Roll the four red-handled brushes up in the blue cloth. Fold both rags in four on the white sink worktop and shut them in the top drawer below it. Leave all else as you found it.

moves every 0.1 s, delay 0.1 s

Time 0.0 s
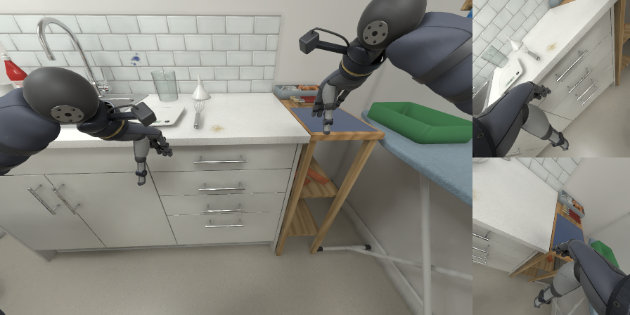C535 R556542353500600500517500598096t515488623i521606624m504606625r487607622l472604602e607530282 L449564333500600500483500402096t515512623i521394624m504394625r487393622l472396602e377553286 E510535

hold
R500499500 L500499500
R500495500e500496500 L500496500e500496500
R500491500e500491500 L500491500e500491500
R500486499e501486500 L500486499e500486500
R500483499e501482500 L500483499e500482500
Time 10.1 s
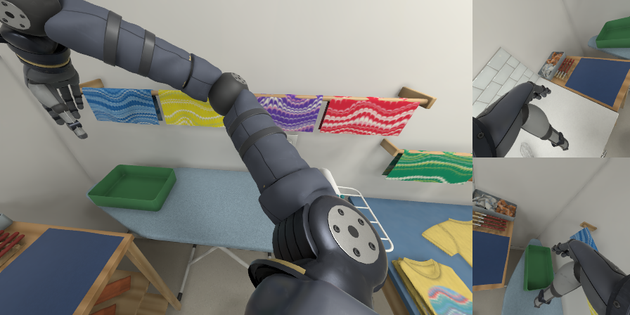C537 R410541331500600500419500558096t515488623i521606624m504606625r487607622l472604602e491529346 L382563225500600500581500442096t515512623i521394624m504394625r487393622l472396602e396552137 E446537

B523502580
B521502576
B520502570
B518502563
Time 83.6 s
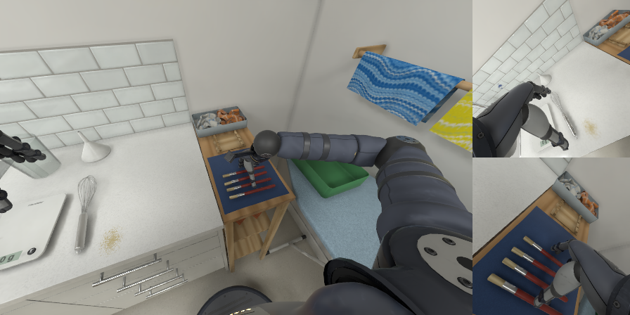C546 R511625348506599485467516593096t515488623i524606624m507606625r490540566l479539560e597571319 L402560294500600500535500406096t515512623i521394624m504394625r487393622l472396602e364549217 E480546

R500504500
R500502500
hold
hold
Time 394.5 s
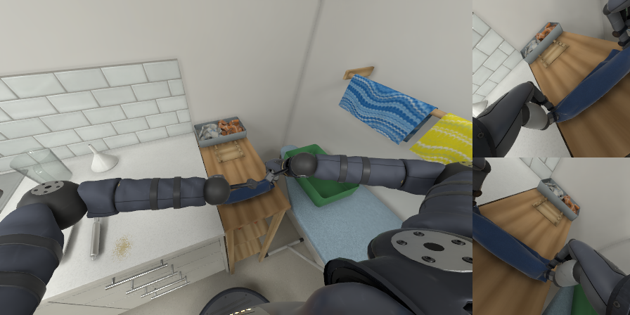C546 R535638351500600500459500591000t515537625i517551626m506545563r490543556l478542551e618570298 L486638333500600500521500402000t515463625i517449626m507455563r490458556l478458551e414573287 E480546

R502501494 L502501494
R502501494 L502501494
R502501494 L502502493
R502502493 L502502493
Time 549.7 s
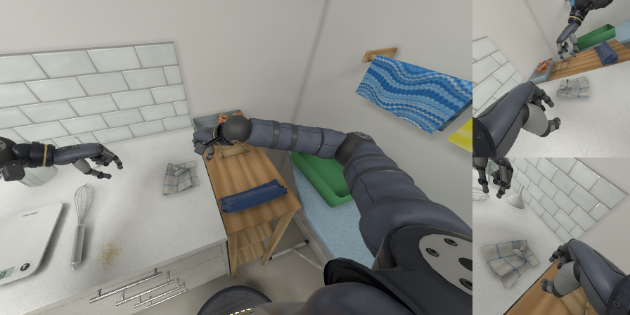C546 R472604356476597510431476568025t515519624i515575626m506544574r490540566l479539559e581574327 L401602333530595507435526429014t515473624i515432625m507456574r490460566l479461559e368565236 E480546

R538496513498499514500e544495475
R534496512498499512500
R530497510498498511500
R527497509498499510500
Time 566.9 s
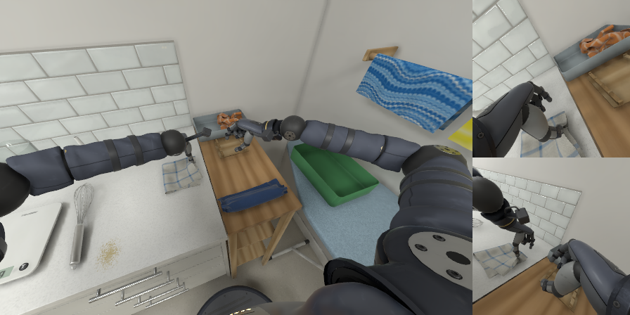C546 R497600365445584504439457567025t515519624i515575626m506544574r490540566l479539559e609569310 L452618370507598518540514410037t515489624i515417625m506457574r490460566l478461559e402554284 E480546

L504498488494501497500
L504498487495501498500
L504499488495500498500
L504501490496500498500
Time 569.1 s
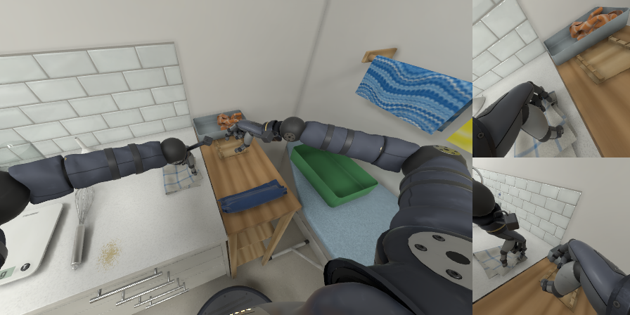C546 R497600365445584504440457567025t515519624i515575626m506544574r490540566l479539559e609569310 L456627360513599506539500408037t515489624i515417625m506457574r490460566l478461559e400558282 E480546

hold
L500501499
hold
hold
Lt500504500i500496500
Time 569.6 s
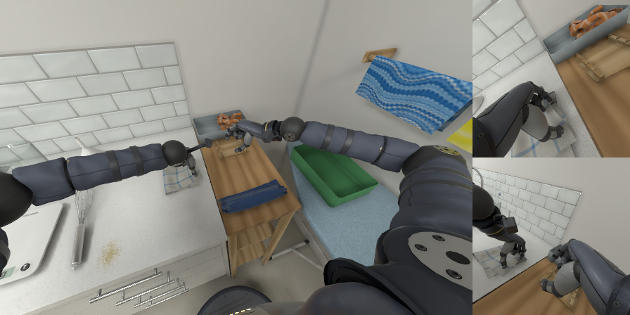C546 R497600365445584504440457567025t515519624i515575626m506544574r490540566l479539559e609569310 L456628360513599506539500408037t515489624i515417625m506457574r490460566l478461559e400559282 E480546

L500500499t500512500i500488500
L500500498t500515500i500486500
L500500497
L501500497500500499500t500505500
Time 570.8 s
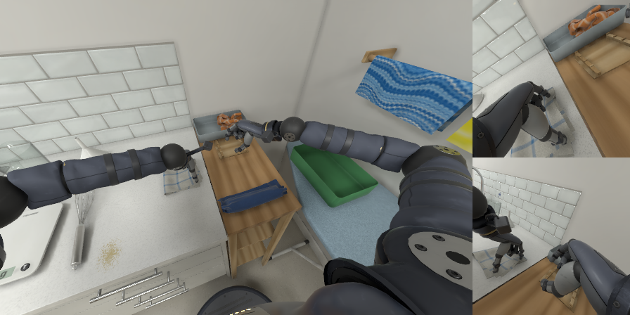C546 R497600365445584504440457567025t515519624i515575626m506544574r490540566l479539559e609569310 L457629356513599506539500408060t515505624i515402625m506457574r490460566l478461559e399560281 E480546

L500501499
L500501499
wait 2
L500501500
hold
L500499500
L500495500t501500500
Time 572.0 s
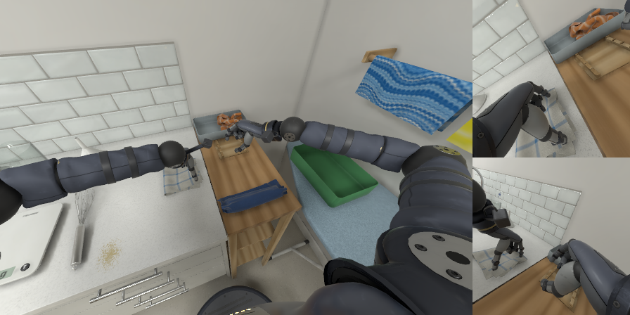C546 R497600365445584504440457567025t515519624i515575626m506544574r490540566l479539559e609569310 L456625356513599506539500408060t516505624i515402625m506457574r490460566l478461559e398558281 E480546

L499487500t499500500
L500492500
hold
hold
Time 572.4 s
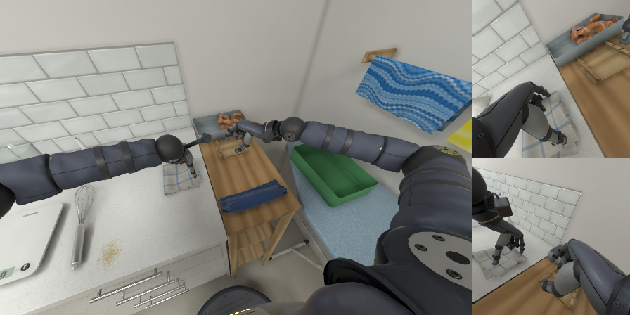C546 R497600365445584504440457567025t515519624i515575626m506544574r490540566l479539559e609569310 L456620356513599506539500408060t515505624i515402625m506457574r490460566l478461559e397556280 E480546

hold
R501499507502503499500t500503500i500497500 L497493499502502500500t500492500i500509500
R503498515503506498500t501510499i501490499m500500499r500500499l500500499 L495487497505504499500t500488500i500513500
R503498519504508497500t500504500i500497500m500499500r499500500l501500500 L493483496506504498500t500489500i500512500e485491488
R503498520504508497500t501511498i501490498m500500498r500500498l500500499 L493482496507505498500t500490500i500512500
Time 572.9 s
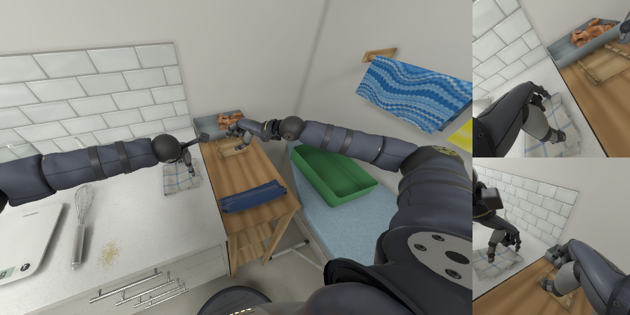C546 R498600368447584508442457569020t515522624i516571625m506544574r490540566l479539559e608570310 L455618355514599509536503407049t515497625i515411625m506457574r490460566l478461559e395555278 E480546

R504497523505509497500t500497500i499503500m500500501r500500501l500500501 L493479497508506498500t500489500i500511500
R505497525505510496500t500496501 L493479497508506497500t500490500i500505500
R505497527506511495500t499494501r500500501 L493479499508506496500t500501500i500502500
R505497529506511496500 L493480502508507495500t501494499i501510499m500500498r500500499l501500499
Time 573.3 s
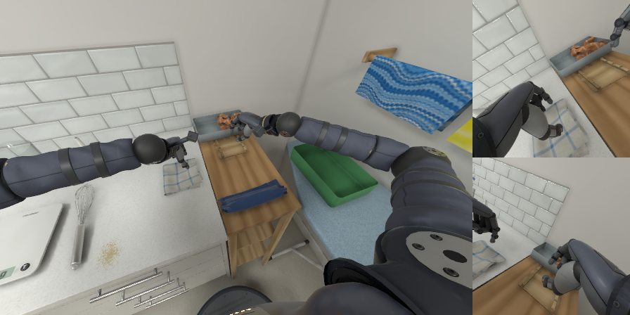C546 R500599378453586521449455573017t515525624i516569625m506543574r490540566l479539559e605573312 L453609354518597518529512405029t515484625i515423625m506457574r490460566l478461559e388552272 E480546

R504497531506512496500 L495483507508507493500t500501500i500501500m500499500r499500500l501500500
R504498533507512495500 L497486511508506492500t501490499i501508499m500500499r500500499l500500499e490502489
R502500534506511495500 L497488512507506491500t500499500i500496500m500500501r500500501l500500501
R499502535504510496500 L497489512507506491500
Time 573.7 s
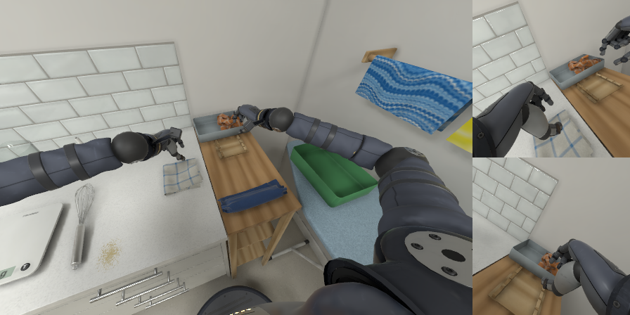C546 R502598394465586537460450577020t515523624i515571625m506544574r490540566l479539560e597577317 L451601358531591528521523405021t516479624i516430625m506457573r490460565l479461559e382553266 E480546

R497503534504509496500 L497490512507506492500
R497503532504508496500e478502512 L498490511506505492500i499499500
R498503529503507497500 L498491510505505493500
R499502527502506497500 L499492509505504494500
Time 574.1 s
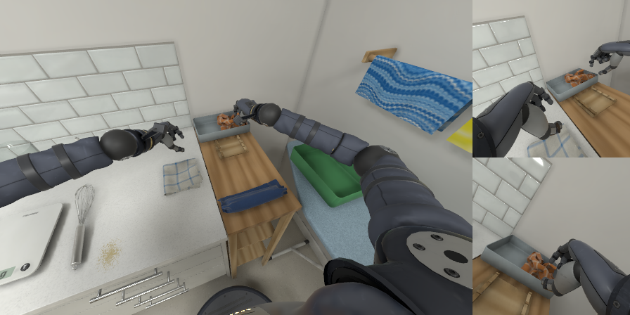C546 R502599409475586545467448579020t515523624i515571625m506544574r490540566l479539560e587579323 L451596363544583533516529406025t515481624i515425625m506457574r490460566l479461560e380555263 E480546

R498503524502506497500 L499493508505504494500
R498501521503505498500 L499493507504503495500
R499501512502503499500 L499496504502502497500
L500498501
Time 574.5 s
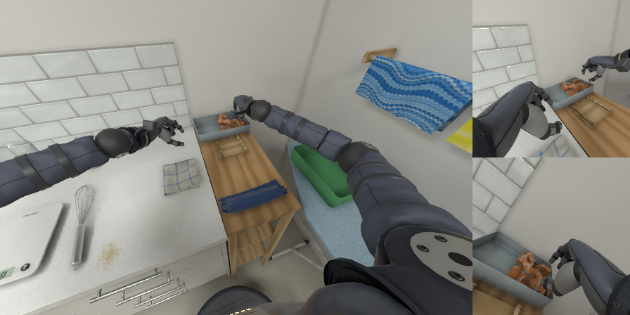C546 R501600418481585549471447580020t515523624i515571625m506544574r490540566l479539560e581580325 L450593366552578535513533407025t515481624i515425625m506457574r490460566l479461560e380556263 E480546

hold
hold
hold
R499500500
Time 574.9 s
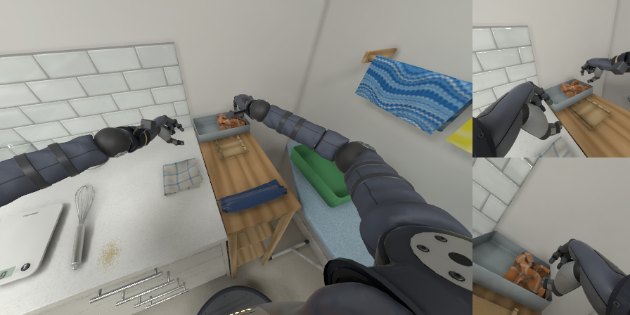C546 R501600419482585550471447580020t515523624i515571625m506544574r490540566l479539560e580580326 L450593367553577535513534407025t515481624i515425625m506457574r490460566l479461560e380556263 E480546

hold
R499500500
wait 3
R499500501
R498500502
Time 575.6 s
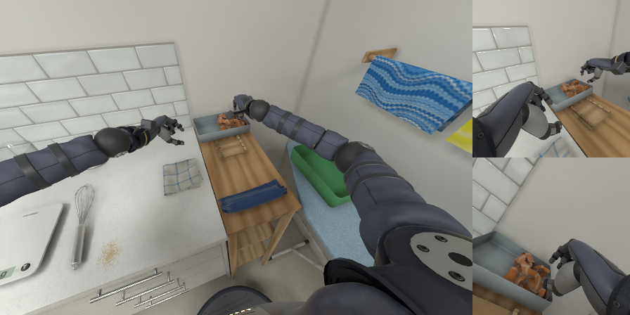C546 R501600419482585550471447580020t515523624i515571625m506544574r490540566l479539560e580580326 L450593367553577535513534407025t515481624i515425625m506457574r490460566l479461560e380556263 E480546

R497501503
R496502504501500500500
R496502504
R497502504
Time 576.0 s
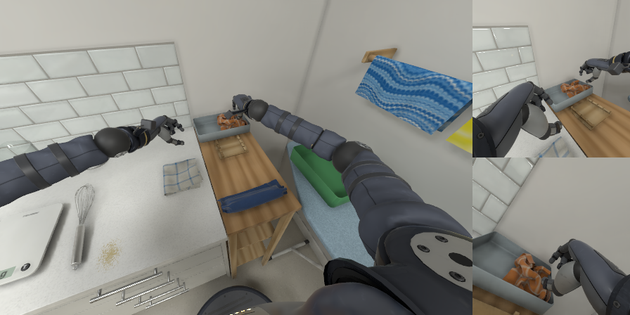C546 R500601421482585550471447580020t515523624i515571625m506544574r490540566l479539560e578580326 L450593367553577535513534407025t515481624i515425625m506457574r490460566l479461560e380556263 E480546

R497501504
R496501504501500500500
R496502504
R497502504
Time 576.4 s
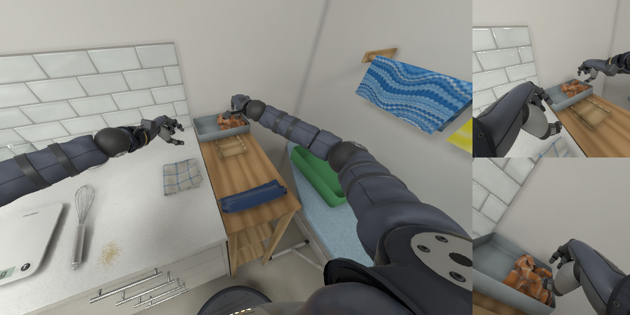C546 R498602422482584551471446579020t515523624i515571625m506544574r490540566l479539560e576581327 L450593367553577535513534407025t515481624i515425625m506457574r490460566l479461560e380556263 E480546

R497502504
R497501504501500501500
R496501504
R497502504
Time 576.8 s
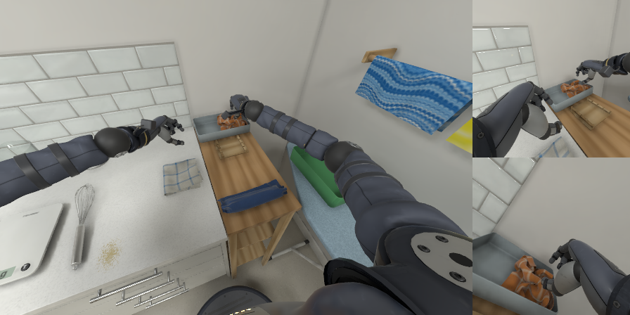C546 R496603425481584552472445579020t515523624i515571625m506544574r490540566l479539560e573581327 L450593367553577535513534407025t515481624i515425625m506457574r490460566l479461560e380556263 E480546

R497502504
R496501504501500500500
R496501504
R497501504
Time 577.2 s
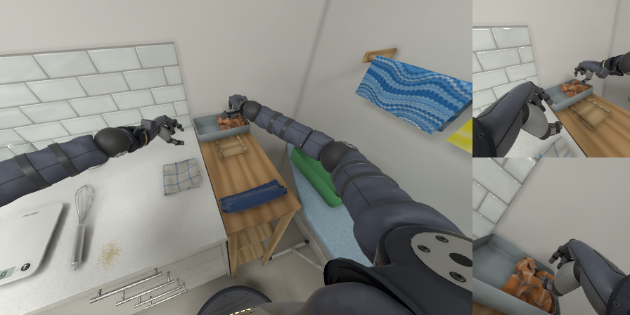C546 R495603426481583552472444578020t515523624i515571625m506544574r490540566l479539560e570582328 L450593367553577535513534407025t515481624i515425625m506457574r490460566l479461560e380556263 E480546

R497501504501500500500
R497502504
R496502504
R496501504
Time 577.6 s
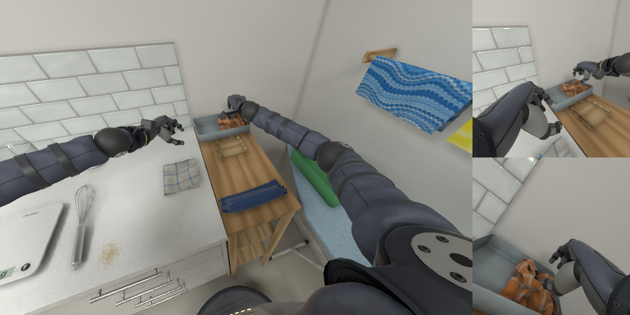C546 R494604428481583553472444578020t515523624i515571625m506544574r490540566l479539560e568582328 L450593367553577535513534407025t515481624i515425625m506457574r490460566l479461560e380556263 E480546

R497501504501500500500
R497502504
R497502504
R496501504501500501500
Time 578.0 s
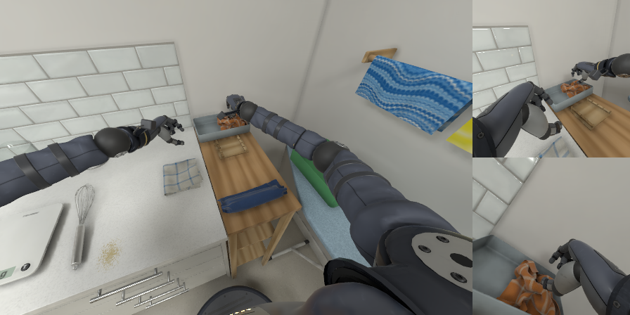C546 R492605430481582554472443577020t515523624i515571625m506544574r490540566l479539560e566582329 L450593367553577535513534407025t515481624i515425625m506457574r490460566l479461560e380556263 E480546

R497502504
R497502504
R497501504
R496501504501500500500
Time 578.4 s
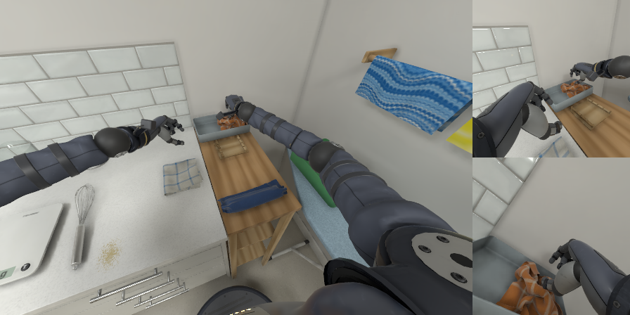C546 R491606432481582554472442577020t515523624i515571625m506544574r490540566l479539560e563582329 L450593367553577535513534407025t515481624i515425625m506457574r490460566l479461560e380556263 E480546

R496502504
R496502504
R497502504
R497502504501500500500
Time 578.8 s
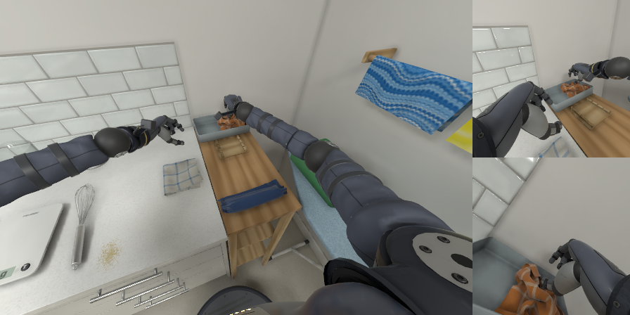C546 R489607434481581555472442576020t515523624i515571625m506544574r490540566l479539560e559582330 L450593367553577535513534407025t515481624i515425625m506457574r490460566l479461560e380556263 E480546

R497502504
R497502503
R497502504
R496502504501500501500
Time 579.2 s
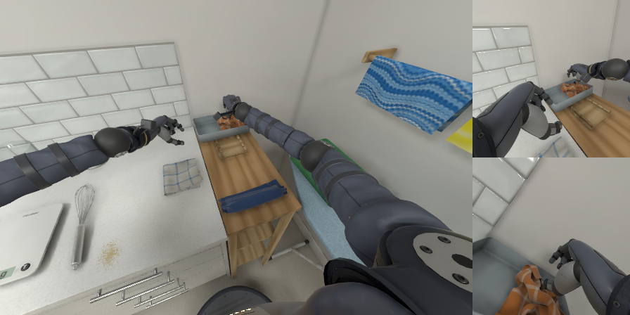C546 R488608436481581556472441576020t515523624i515571625m506544574r490540566l479539560e556582330 L450593367553577535513534407025t515481624i515425625m506457574r490460566l479461560e380556263 E480546

R497502504
R497502504
R497502504
R497503503501500500500
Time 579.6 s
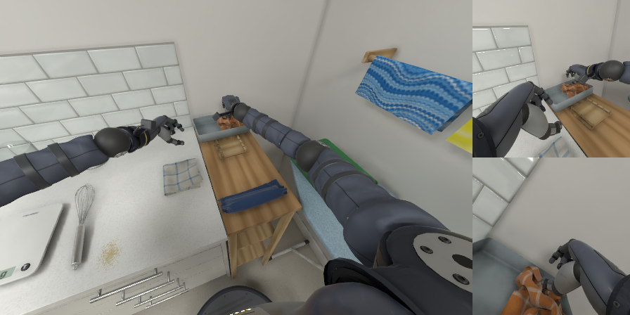C546 R486608437480580556473440576020t515523624i515571625m506544574r490540566l479539560e554582330 L450593367553577535513534407025t515481624i515425625m506457574r490460566l479461560e380556263 E480546

R498504503
R499505502
R498504502
R498505502
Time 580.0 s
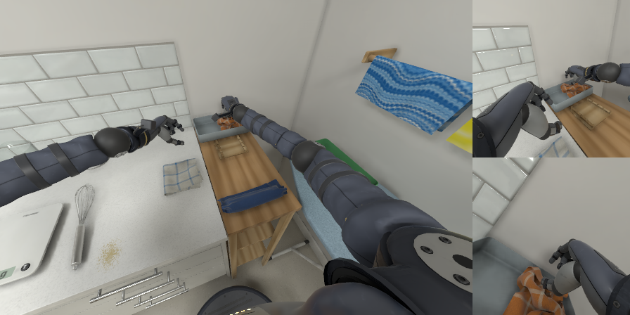C546 R485610439480580557473440575020t515523624i515571625m506544574r490540566l479539560e551583330 L450593367553577535513534407025t515481624i515425625m506457574r490460566l479461560e380556263 E480546

R498504502
R499505503
R499505502
R499505502
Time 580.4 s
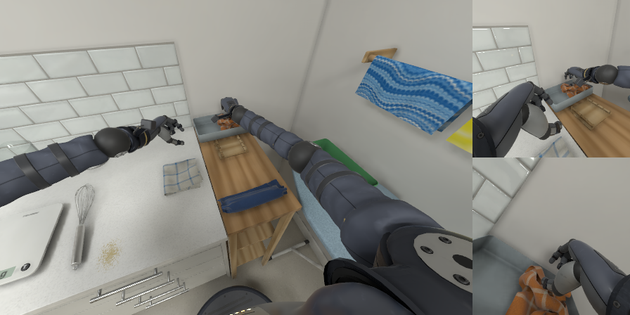C546 R484613440480580557473440575020t515523624i515571625m506544574r490540566l479539560e548583330 L450593367553577535513534407025t515481624i515425625m506457574r490460566l479461560e380556263 E480546

R500505501
R500505502
R499505501
R499505501
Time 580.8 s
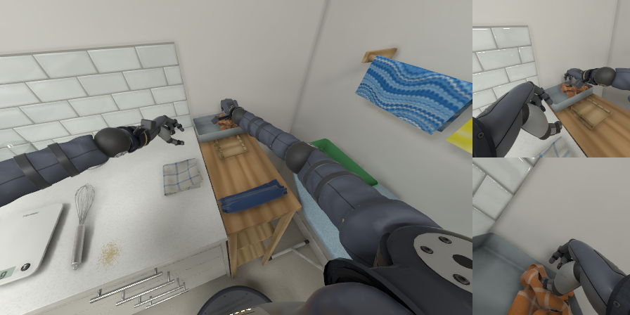C546 R484615440480580557473440575020t515523624i515571625m506544574r490540566l479539560e546583329 L450593367553577535513534407025t515481624i515425625m506457574r490460566l479461560e380556263 E480546

R499505501
R500505502
R500505502
R499505501
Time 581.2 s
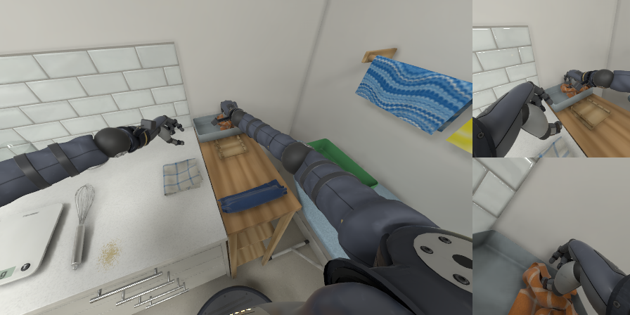C546 R484617441480580557473440575020t515523624i515571625m506544574r490540566l479539560e544583329 L450593367553577535513534407025t515481624i515425625m506457574r490460566l479461560e380556263 E480546

R498505502
R499505503
R499504503
R499503502
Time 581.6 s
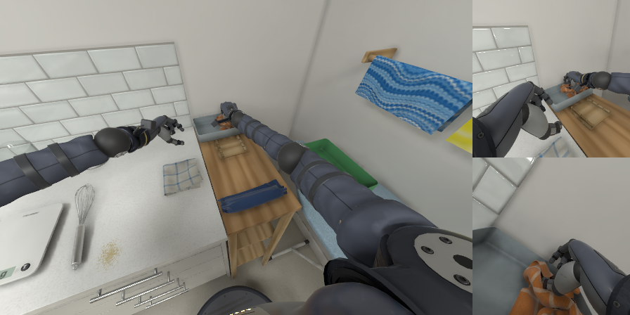C546 R483619442480580557473440575020t515523624i515571625m506544574r490540566l479539560e540583329 L450593367553577535513534407025t515481624i515425625m506457574r490460566l479461560e380556263 E480546

hold
hold
hold
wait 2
R501500499
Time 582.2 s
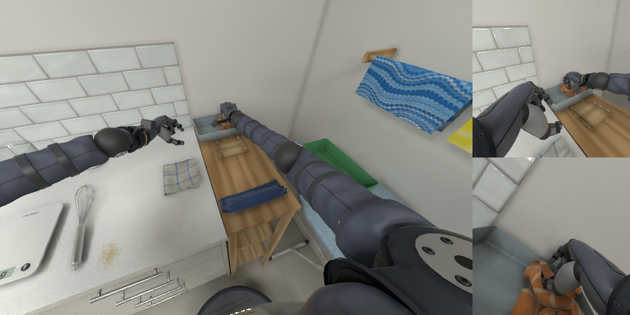C546 R483620443480580557473440575020t515523624i515571625m506544574r490540566l479539560e538582329 L450593367553577535513534407025t515481624i515425625m506457574r490460566l479461560e380556263 E480546

hold
R501500500
hold
hold
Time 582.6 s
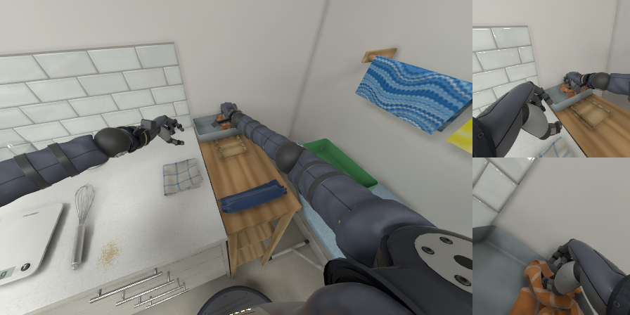C546 R484620443480580557473440575020t515523624i515571625m506544574r490540566l479539560e539583329 L450593367553577535513534407025t515481624i515425625m506457574r490460566l479461560e380556263 E480546

R500502500501500501500
R501505500503500501500
R502507499503500501500
R502506499503500501500
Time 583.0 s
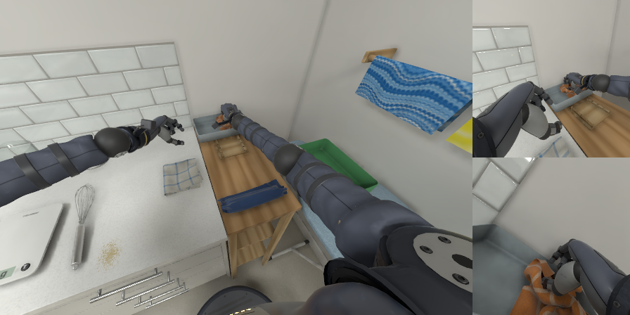C546 R484621443479578559473438573020t515523624i515571625m506544574r490540566l479539560e538584328 L450593367553577535513534407025t515481624i515425625m506457574r490460566l479461560e380556263 E480546

R501504500
hold
hold
hold
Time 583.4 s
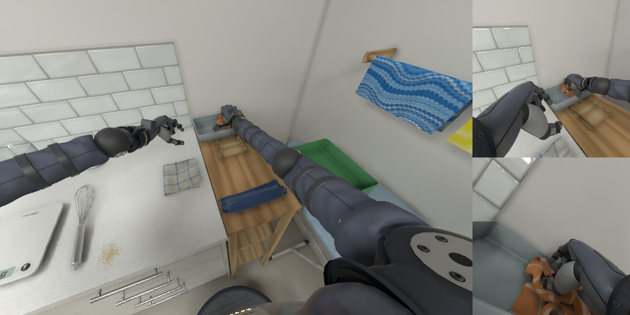C546 R484623443479577560474436572020t515523624i515571625m506544574r490540566l479539560e537586327 L450593367553577535513534407025t515481624i515425625m506457574r490460566l479461560e380556263 E480546

hold
R500500501t500504500i500496500
R500500502
R500500503t500504500i500496500
R500500503501500501500
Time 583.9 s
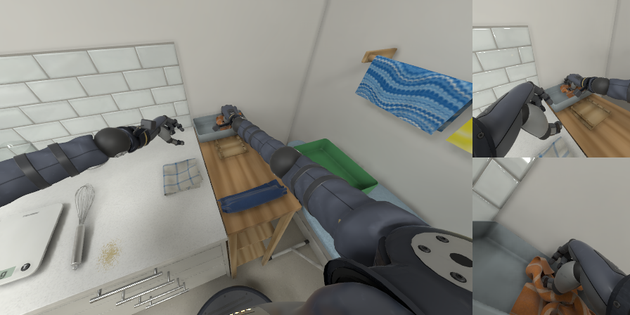C546 R484623443479577560474436572015t515526624i515568625m506543574r490540566l479539560e536586327 L450593367553577535513534407025t515481624i515425625m506457574r490460566l479461560e380556263 E480546

R501499503t501509498i501491498m500500498r500500498l500500498
R500501502t500502500i500498500m500500499r500500499l501500500
R499501501t501509498i501491498m500500498r500500498l500500499
Rt499500500i500499500m500500501r500500501l500500501
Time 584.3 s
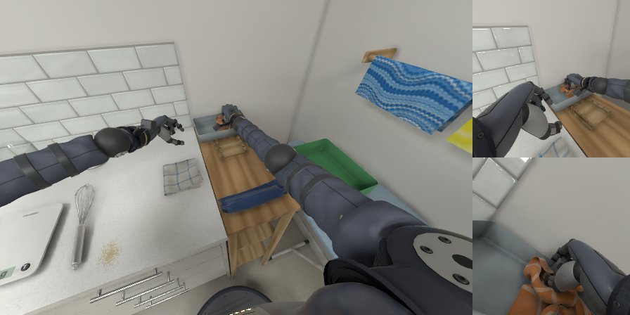C546 R484623444478576561474435572005t516532623i516562624m506543573r490540565l479539559e530583327 L450593367553577535513534407025t515481624i515425625m506457574r490460566l479461560e380556263 E480546

Rt499496501i499504501
hold
hold
hold
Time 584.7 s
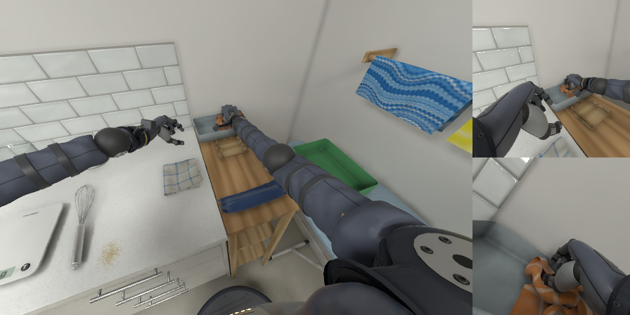C546 R484623444478576561474435572011t515529624i515565625m506544574r490540566l478539560e530583327 L450593367553577535513534407025t515481624i515425625m506457574r490460566l479461560e380556263 E480546

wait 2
R500499500e505501502 L500501500
Re509504502 L500503500
Re511507503 L501506500e500505500
R500500500e512508503 L501507500e500507500
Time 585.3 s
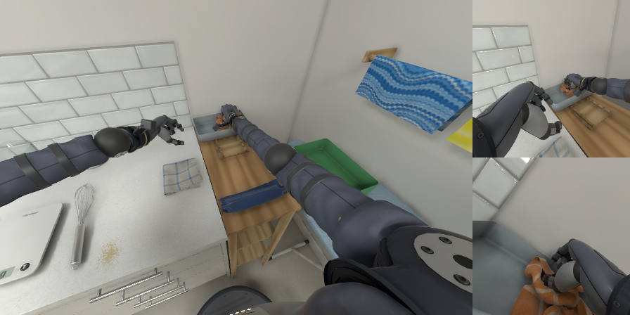C546 R484622445478576561474435572011t515528624i515565625m506544574r490540566l478539560e533583327 L450593367553577535513534407025t515481624i515425625m506457574r490460566l479461560e380556263 E480546

Re512508503 L500508500e500509500
Re511508503 L500509499e500510499
Re510508503 L500510499e500510499
Re509508503 L500510500e500510500
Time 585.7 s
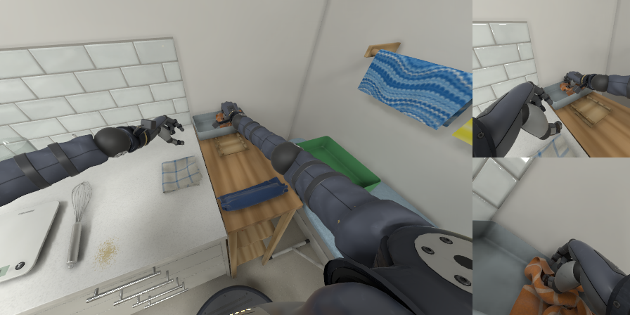C546 R484618444478576561474435572011t515528624i515565625m506544574r490540566l478539560e538583329 L450593367553577535513534407025t515481624i515425625m506457574r490460566l479461560e380556263 E480546

Re508507502 L500510500e500509500
R500500500 L500509500e500510500
L500507500e500507500
L500505500
